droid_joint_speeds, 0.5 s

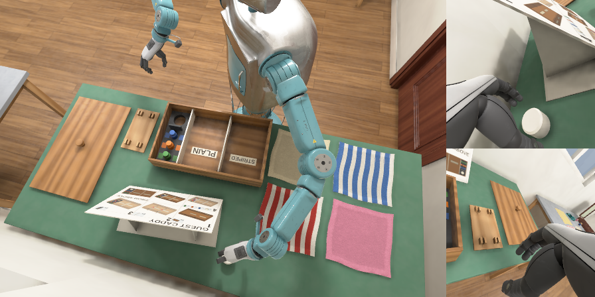R joints 115 43 -104 131 60 -76 88, 455 -130 213, 0 0 -100, 100 9 0, 50, tips 15 15 124, 21 79 126, 4 79 126. L joints -4 74 15 63 101 -52 -42, 424 677 91, 7 -1 -100, -100 2 -7, 77, tips 15 -1 124, 21 -93 125, 4 -93 125. Torso joints 291. Base. Camera 415 665 1063, -10 -36 -93, -93 36 -4

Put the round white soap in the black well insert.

[0.00, 0.00, 0.00, 0.00, 0.00, 0.00, 0.00, 0.48, 0.000, 0.000, 0.000, 0.000, 0.000, 0.000, 0.000, 0.000, 0.000, 0.65, -0.09, -0.55, -0.31, -0.03, -0.03, -0.16, 0.19, 0.000, 0.000, 0.000, 0.000, 0.000, 0.000, 0.000, 0.000, 0.000, 0.001, 0.000, 0.000, 0.000]
